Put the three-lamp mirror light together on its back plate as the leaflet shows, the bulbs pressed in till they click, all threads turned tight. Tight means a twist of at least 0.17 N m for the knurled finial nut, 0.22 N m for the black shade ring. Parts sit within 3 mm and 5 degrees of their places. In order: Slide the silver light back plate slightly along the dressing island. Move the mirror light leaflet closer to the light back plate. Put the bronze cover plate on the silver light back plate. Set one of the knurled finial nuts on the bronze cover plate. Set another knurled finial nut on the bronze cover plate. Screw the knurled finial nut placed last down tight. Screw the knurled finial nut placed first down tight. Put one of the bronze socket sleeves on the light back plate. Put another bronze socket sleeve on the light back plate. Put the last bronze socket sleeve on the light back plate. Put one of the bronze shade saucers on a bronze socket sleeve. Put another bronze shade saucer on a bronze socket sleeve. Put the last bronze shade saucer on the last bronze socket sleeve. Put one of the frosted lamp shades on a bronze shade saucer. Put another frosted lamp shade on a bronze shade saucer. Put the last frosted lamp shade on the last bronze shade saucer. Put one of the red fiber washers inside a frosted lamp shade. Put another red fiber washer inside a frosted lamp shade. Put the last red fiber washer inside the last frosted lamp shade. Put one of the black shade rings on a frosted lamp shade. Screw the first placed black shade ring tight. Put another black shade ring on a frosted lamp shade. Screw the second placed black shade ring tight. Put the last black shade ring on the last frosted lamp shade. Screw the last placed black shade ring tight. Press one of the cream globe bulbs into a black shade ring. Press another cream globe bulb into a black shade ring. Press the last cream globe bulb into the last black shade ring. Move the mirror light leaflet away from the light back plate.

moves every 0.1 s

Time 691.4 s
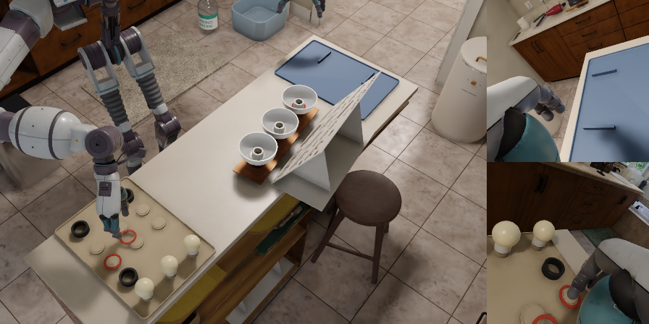C551 R410791429505600496490497401035t521519653i522596655m509554593e297735490 L555767657500600500401500515119t522522648i530362649m506362650e483718768

R500501501501519501500
R500501501501519501500
R500501501501519501500
R500500500501519501500
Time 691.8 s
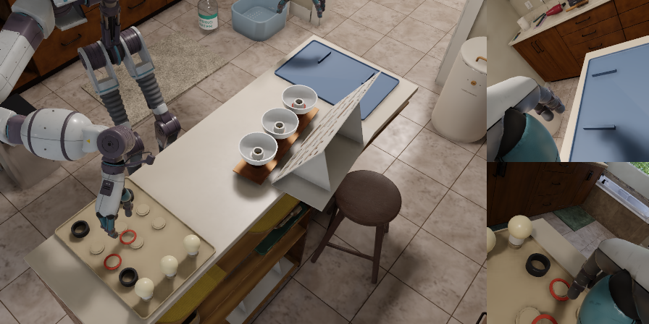C551 R410791429505600496463498407035t521519653i522596655m509554593e305738488 L555767657500600500401500515119t522522648i530362649m506362650e483718768

R501501500501519501500e522503495
R501501500501519501500
R500501501500518501500
R500502501500511501500
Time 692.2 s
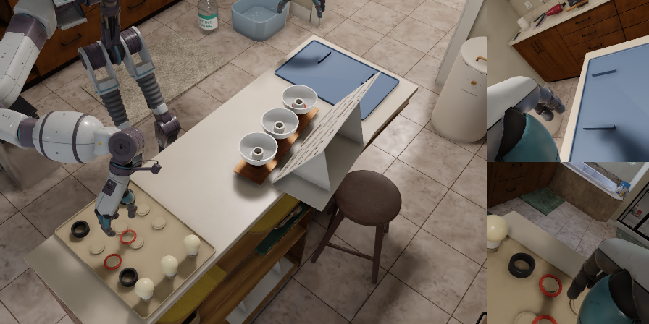C551 R410791429504600495438499422035t521519653i522596655m509554593e313739487 L555767657500600500401500515119t522522648i530362649m506362650e483718768

hold
hold
hold
R501510500501505500500
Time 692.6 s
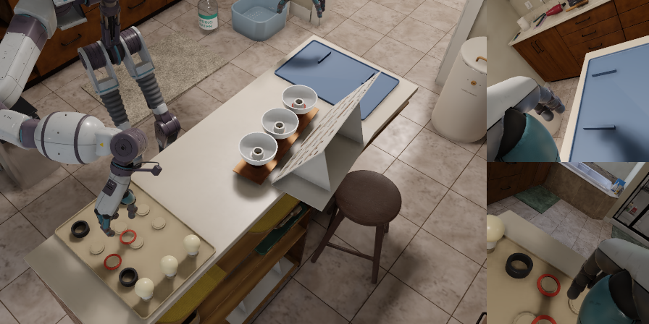C551 R409791429503600495437498423035t521519653i522596655m509554593e315740486 L555767657500600500401500515119t522522648i530362649m506362650e483718768

R503521499501510500500
R504528498500512500500
R503525498499511501500e515511500
R501522499500507501500
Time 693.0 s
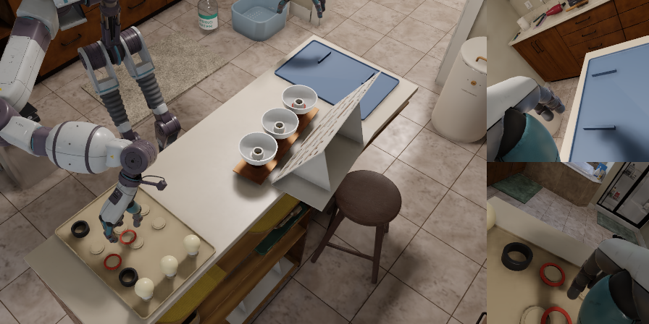C551 R411802428502600495425499434035t521519653i522596655m509554593e320745486 L555767657500600500401500515119t522522648i530362649m506362650e483718768

R500517500500503500500
R500515500
R500514500
R500510500
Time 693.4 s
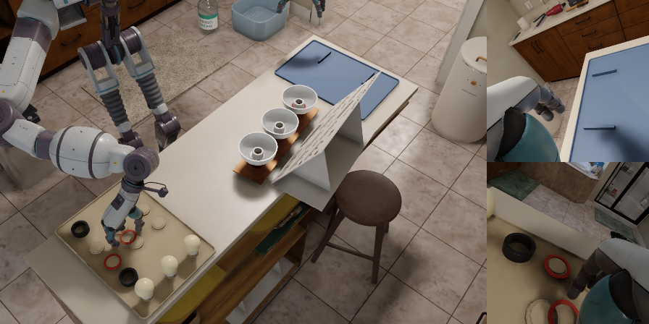C551 R411807428503600495425499434035t521519653i522596655m509554593e322748487 L555767657500600500401500515119t522522648i530362649m506362650e483718768

hold
R500502500
hold
Rt500502500i499499500
Rt500505500i500496500
Ri500495500
hold
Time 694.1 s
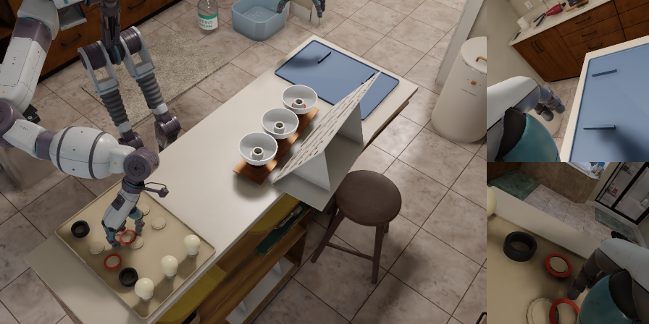C551 R411808428503600495425499434033t521521653i521595655m509554593e322748487 L555767657500600500401500515119t522522648i530362649m506362650e483718768

Rt500505500i500495500
hold
hold
Rt500501500i500498500
Rm500500499
Rm500500498
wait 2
R500500500
R500498500
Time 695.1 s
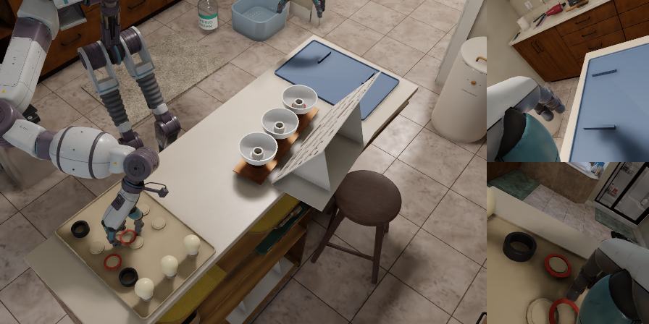C551 R411808428503600495425499434030t521522653i522592655m509554591e322748487 L555767657500600500401500515119t522522648i530362649m506362650e483718768

R500492500t500502500i500498500m500500499
R500485500
R500483500
R499486500e499492498
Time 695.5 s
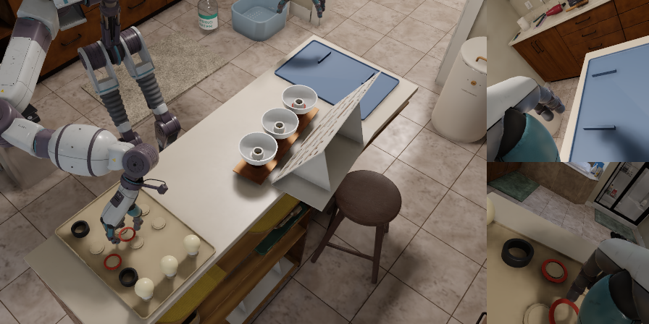C551 R411803428503600495425499434029t521523653i522592655m509554590e322747487 L555767657500600500401500515119t522522648i530362649m506362650e483718768

R500492500e499493498
hold
hold
R500500500
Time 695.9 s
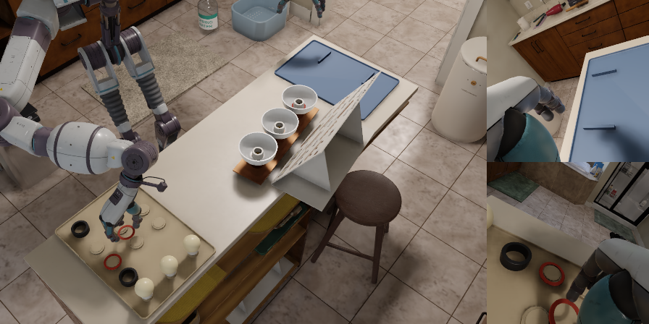C551 R411801428503600495425499434029t521523653i522592655m509554590e321745486 L555767657500600500401500515119t522522648i530362649m506362650e483718768

R501498501
R506492505500498500500
R513485511500494500500
R525484521500488501500
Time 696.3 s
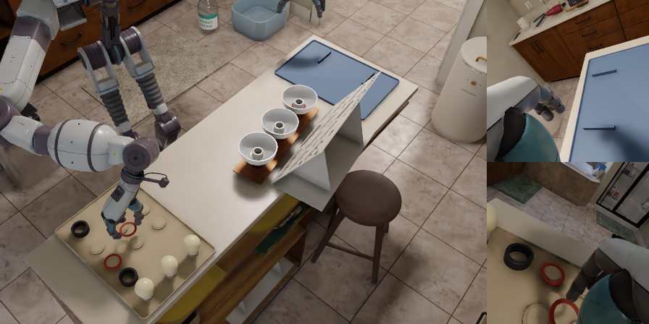C551 R412799430503600495426499433029t521523653i522592655m509554590e322744486 L555767657500600500401500515119t522522648i530362649m506362650e483718768

R534488529500484501500
R540490534500481501500e516497497
R542490535501481500500e517495497
R543490535501481500500e519496497
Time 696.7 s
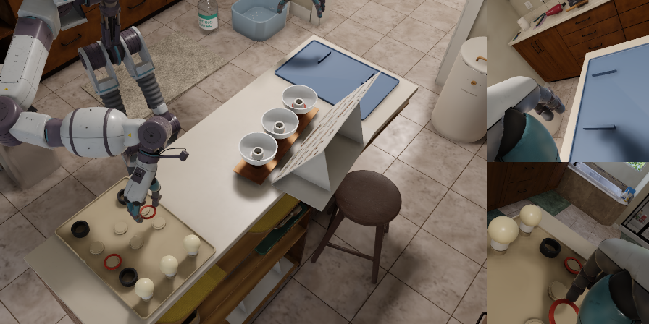C551 R429793443502600496446498416029t521523653i522592655m509554590e328743485 L555767657500600500401500515119t522522648i530362649m506362650e483718768

R542492536501481500500e520499498
R542491536500480500500e521499498
R542490535500480500500e522498498
R542491535501480500500e524497499
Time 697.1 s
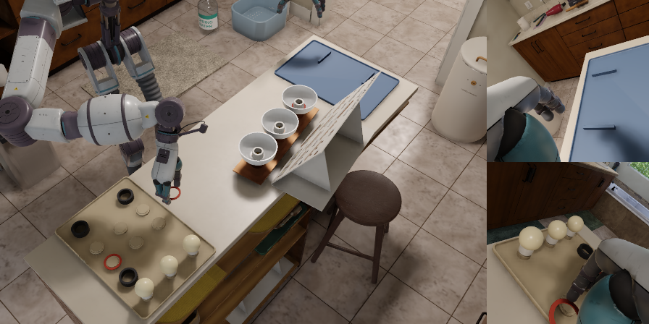C551 R446789458502600497472497404029t521523653i522592655m509554590e337742484 L555767657500600500401500515119t522522648i530362649m506362650e483718768

R542490535501481500500e525497499
R541490535501481500500e526496500
R541492536501481500500e527497501
R542489535500481500500e528496501
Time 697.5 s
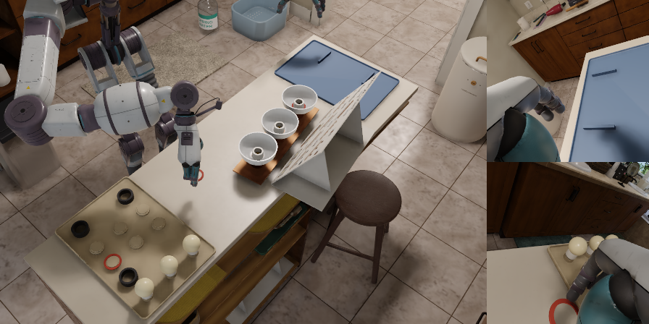C551 R462786471502600498496498400029t521523653i522592655m509554590e349741484 L555767657500600500401500515119t522522648i530362649m506362650e483718768

R542491536500480500500e529496502
R542492536501480500500e529497503
R542489535501481500500e529495504
R542491535501481500500e530495505
